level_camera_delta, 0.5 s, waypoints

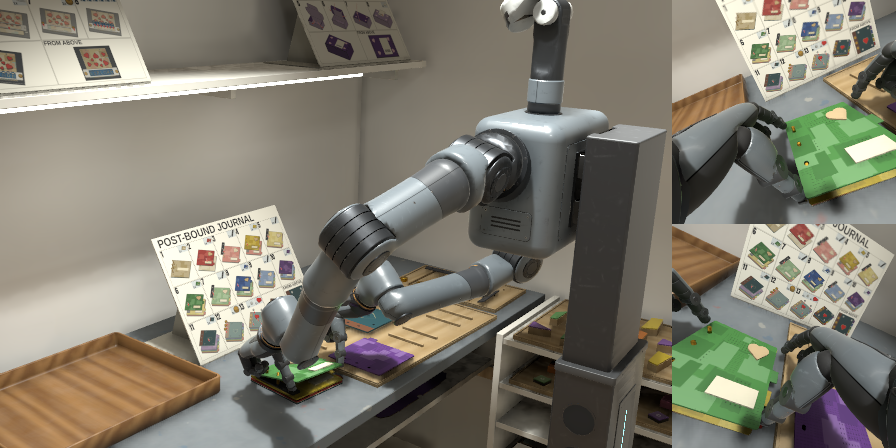R -3 759 1656, -18 98 -12, -63 -2 77, 61, tips 17 -6 124, 28 99 125, 6 44 75, -13 40 67. L -111 762 1534, 20 95 24, 78 -1 -63, 62, tips 16 7 124, 28 -100 125, 6 -44 75, -13 -40 66. Base. Camera 806, 1 27 96, 100 -3 0

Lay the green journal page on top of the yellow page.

R500503500500501500501t502499500i500500500m500500500r500500500 L500502500500499500499t503500500i500501500m500500500r500500500
